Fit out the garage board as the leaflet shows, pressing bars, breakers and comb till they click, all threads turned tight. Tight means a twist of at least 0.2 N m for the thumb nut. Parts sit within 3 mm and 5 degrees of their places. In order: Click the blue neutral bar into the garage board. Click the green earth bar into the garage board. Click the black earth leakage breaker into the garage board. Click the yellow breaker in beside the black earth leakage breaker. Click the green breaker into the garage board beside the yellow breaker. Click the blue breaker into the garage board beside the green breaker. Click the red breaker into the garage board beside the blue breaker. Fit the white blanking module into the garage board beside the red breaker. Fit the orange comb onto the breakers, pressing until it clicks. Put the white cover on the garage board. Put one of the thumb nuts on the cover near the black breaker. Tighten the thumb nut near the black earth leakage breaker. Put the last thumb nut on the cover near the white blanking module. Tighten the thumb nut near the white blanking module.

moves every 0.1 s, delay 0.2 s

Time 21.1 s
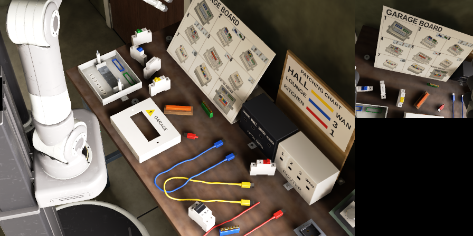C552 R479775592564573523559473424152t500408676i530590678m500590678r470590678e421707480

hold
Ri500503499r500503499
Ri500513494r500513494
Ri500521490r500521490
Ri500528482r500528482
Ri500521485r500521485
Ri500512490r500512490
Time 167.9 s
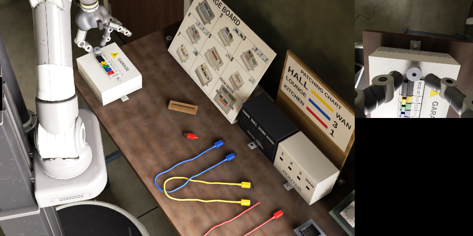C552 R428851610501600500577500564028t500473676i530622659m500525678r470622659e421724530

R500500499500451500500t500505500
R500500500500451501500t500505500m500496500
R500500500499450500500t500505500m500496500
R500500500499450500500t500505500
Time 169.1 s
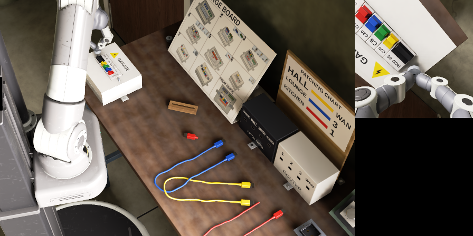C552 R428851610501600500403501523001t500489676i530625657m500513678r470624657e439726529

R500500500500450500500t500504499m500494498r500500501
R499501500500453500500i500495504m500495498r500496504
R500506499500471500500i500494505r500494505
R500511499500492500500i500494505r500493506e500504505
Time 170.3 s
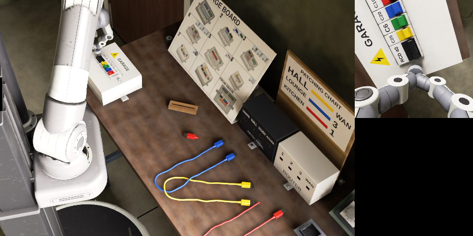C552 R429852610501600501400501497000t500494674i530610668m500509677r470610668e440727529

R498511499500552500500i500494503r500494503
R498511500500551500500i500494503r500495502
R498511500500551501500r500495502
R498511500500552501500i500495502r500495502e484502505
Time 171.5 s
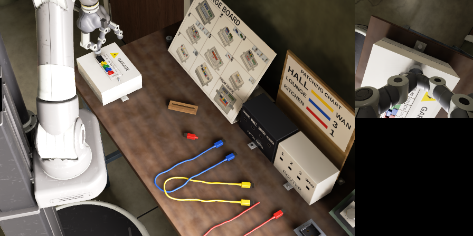C552 R428852609500600500568500573000t500494674i530595676m500509677r470595676e422725530

R501511501500552499500
R502511501500551499500
R502511501500551499500
R502510500500552499500e479507506
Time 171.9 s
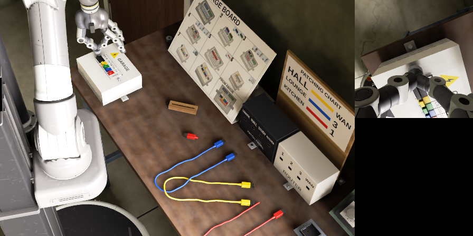C552 R428852609500600500600500503000t500494674i530595676m500509677r470595676e416725531

R502510500499552499500e478508506
R502511499499552499500e480509506
R503510499500552499500e480509505
R503510498500550500500
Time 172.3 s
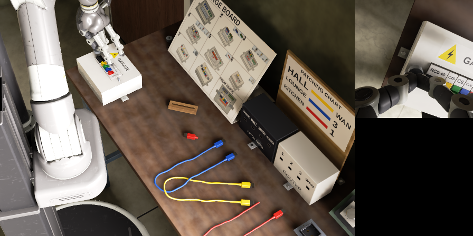C552 R428852610500600500574500432000t500494674i530595676m500509677r470595676e408727531

R502503498499532500500e492503502
R502496498498512499500e503497498
R502494499
hold
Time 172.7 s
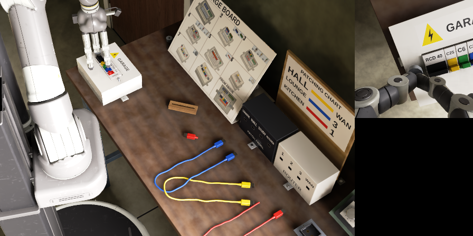C552 R428852610500600501520501402000t500494674i530595676m500509677r470595676e402728531

hold
hold
R500500500500479500500
R499500499500457500500
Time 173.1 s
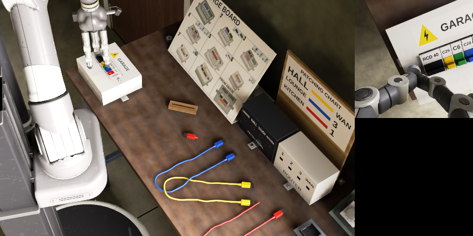C552 R428851610501600499515499401000t500494674i530595676m500509677r470595676e403728531

R501500500500450501500
R500500500500450501500t500535476i500496501m500447457r500496502
R500500500500450500500t500530480i500492503m500453465r500491503
R500501499500450500500t500525484i500491503m500459472r500491503
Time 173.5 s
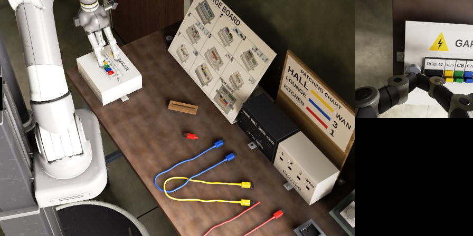C552 R428851610500600500562499422000t500494674i530595676m500509677r470595676e408726530

R500501500500450501500t500519488i500491503m500466479r500491503
R500500500500450501500t500514491i500491503m500474485r500491503
R500500500500450500500t500509494i500491503m500483490r500492503
R500500499500450500500t500503497i500491502m500492496r500492502
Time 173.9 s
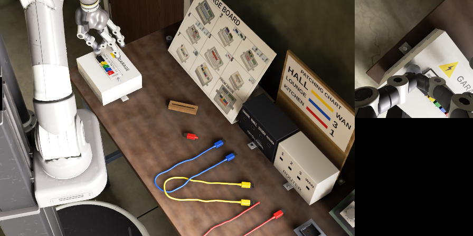C552 R428851610500600500599500488000t500493674i530586679m500509677r470586679e416725530

R500500499500450500500t500497500i500497501m500501500r500497501
R501500500500450500500t500497500i500513496m500502501r500513496
R500500500499450500500i500523492r500522492
R500501500499450500500t500494501i500546475m500504502r500545475
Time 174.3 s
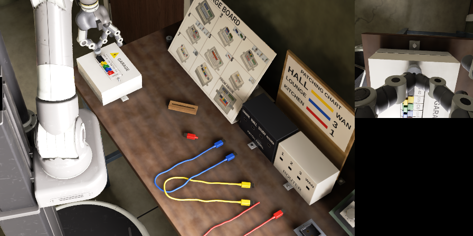C552 R428851610500600500579500562000t500490673i530576682m500509676r470577682e422724529

R500501500500450500500t500495502i500537478m500502502e510501500
R501500499500450500500m500500501
R500500499500450500500m500497500
R500501500499450500500t500501501m500496500
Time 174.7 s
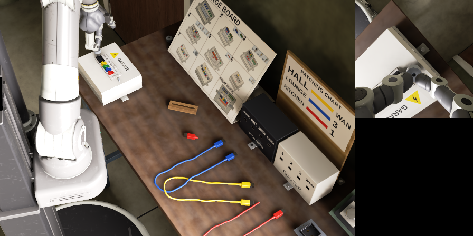C552 R428851610501600500512500599004t500486674i530616664m500513678r470615664e428725529

R500501500499450500500t500499500
R500500500500450501500t500513493i500498501m500478488r500498502
R501500500500450501500t500529483i500495504m500457469r500496504
R501500500500450500500t500539474i500492507m500447452r500493506
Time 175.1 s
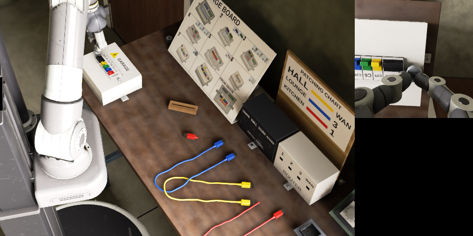C552 R428851610501600500438501579002t500485676i530624657m500510679r470624657e434725529

R500500500500450500500t500532480i500492506m500455463r500492506
R500500500500451500500t500526484i500492506m500461470r500492506e510503501
R500500500500450500500t500520488i500492506m500468477r500492506
R499500500500450500500t500515492i500492505m500475484r500492505
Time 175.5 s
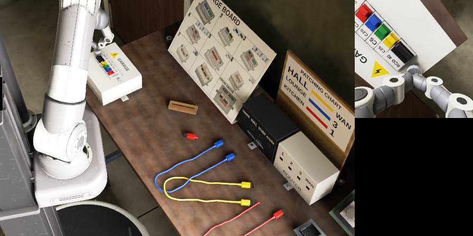C552 R428851610500600500401500512000t500489673i530618663m500504675r470618662e441726529

R500501499500451500500t500509495i500492505m500483490r500492505
R500502499500454500500t500503497i500492505m500491495r500492505
R500506500500471500500t500497500i500492505m500500499r500492505
R500511500500494500500t500494501i500492505m500506502r500492505
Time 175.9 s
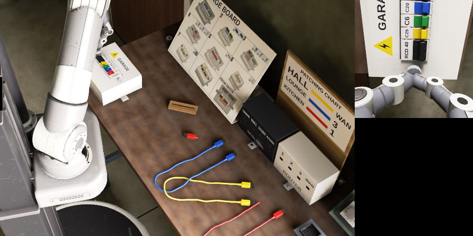C552 R428851610500600500415500447000t500488673i530609669m500505675r470610668e446728529

R500508500500521500500i500496502r500492504
R500507501500542500500i500503498r500499500
R500507501500550500500t500514494i500507495m500484492r500507496
R501507501500552500500t500530484i500506496m500464475r500508496
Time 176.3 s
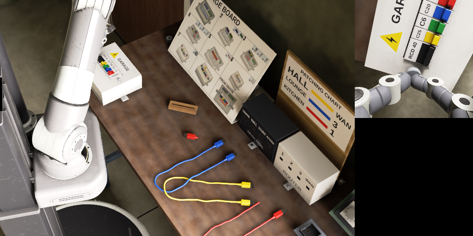C552 R428853609500600500428500430000t500483673i530599675m500505673r470600674e447729530

R502506501500552500500t500539476i500499500m500454461r500502499
R501505499500552500500i500495503m500455463r500495503
R499505498500552500500t500536478i500492504m500454463r500492504e483498503
R499505498500552501500i500493503r500493504e483498503
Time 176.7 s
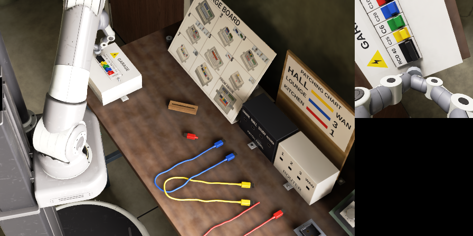C552 R428853610500600500400500500000t500487672i530605671m500503672r470605671e441728530

R499505499500551501500t500536478i500495502r500495503
R499505499500551500500m500453463r500496502
R499505499500552500500i500499501
R499505500500552501500t500537478i500499501
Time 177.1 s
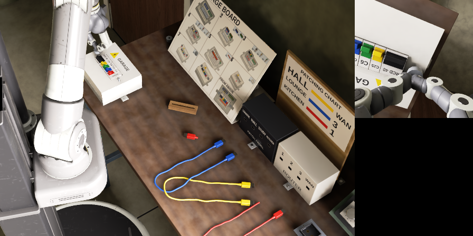C552 R429853610500600500423500563000t500487672i530597675m500503672r470598675e435726530

R499505500500551501500
R499505500500552500500m500452462
R499506500500552500500i500499500
R499506501500551500500
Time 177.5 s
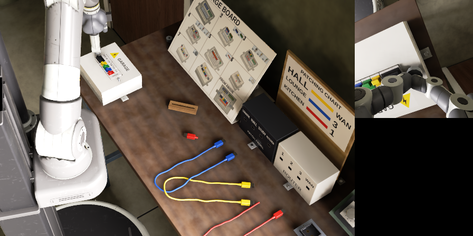C552 R429853610500600500499500600000t500487673i530595676m500503672r470595676e429725530

R499506501500551500500t500538477
R500506501501552499500e481502502
R500506501501552499500e480502502
R500506501500551500500
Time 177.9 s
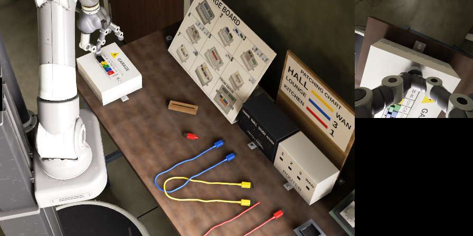C552 R428853609500600499570501572000t500487673i530594676m500502673r470595676e423725531

R501506501500551500500
R501506501500552499500
R501506501500552499500
R501506500500552499500
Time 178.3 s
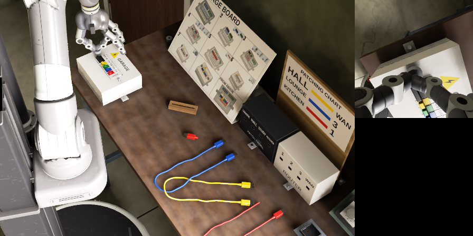C552 R428853609499600500600501502000t500487673i530594676m500503673r470595676e416726531

R502506500500552499500
R502506500500552499500
R502506500500551500500
R502505499499548500500
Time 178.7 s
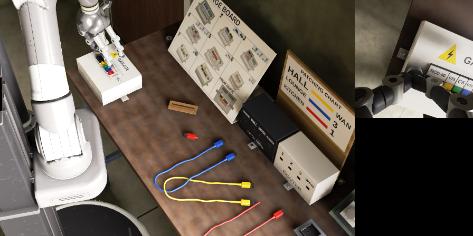C552 R428853610500600500578500438000t500487673i530594676m500503673r470595676e409727532

R502498499499530499500
R501492499500511499500e501496495
R501492499m500451459e506495495
R501495500
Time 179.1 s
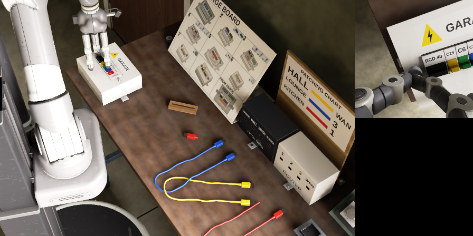C552 R428853610500600500519500402000t500487673i530594676m500503673r470595676e402729532

hold
hold
R500500499499478500500
R500500499499456500500
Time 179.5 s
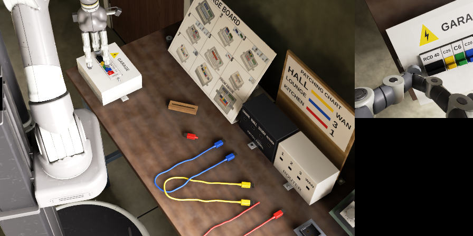C552 R428851610500600500514500401000t500488674i530594676m500503674r470595676e404727531

R500500500500450500500t500533480i500493503m500456466r500494502
R500500500500450501500t500528484i500491503m500462473r500491504
R500500500500450501500t500523487i500491503m500468479r500491503
R500501500500450500500t500517491i500491503m500476486r500491503
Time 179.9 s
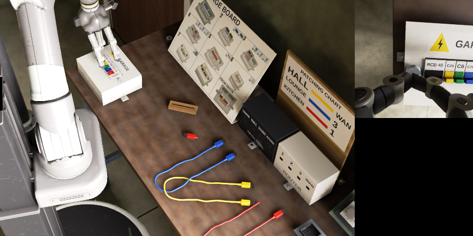C552 R428851610501600500562499422000t500488674i530594676m500503674r470594677e409726530

R500500499500450500500t500512494i500491503m500483491r500492503
R500499499500450500500t500506496i500492503m500492496r500491502
R500500500500450501500t500500499i500492502m500501501r500493502
R500501500499450501500t500497500i500506498m500506503r500505498
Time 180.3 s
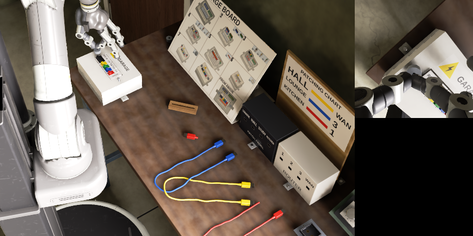C552 R428851610501600500599499489000t500486674i530582680m500503674r470583681e416725530

R500501500500450500500t500497500i500518494r500518494
R500500500500450500500i500525491r500524491
R500500499500450500500t500514493i500523490m500480488r500523490
R500500500500450500500t500530483i500513493m500458469r500514493
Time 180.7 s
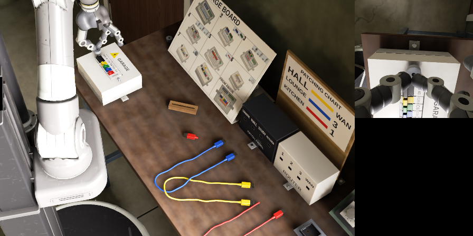C552 R428851610500600500584500554000t500484674i530580681m500506676r470580681e423725529

R500500500499450500500t500537476i500503498m500451456r500503498e510501501
R500500500499451500500t500530481i500491504m500459466r500492504
R500501500500450500500t500524486i500491504m500465474
R501501499500450500500t500518489i500491504m500471480r500491504
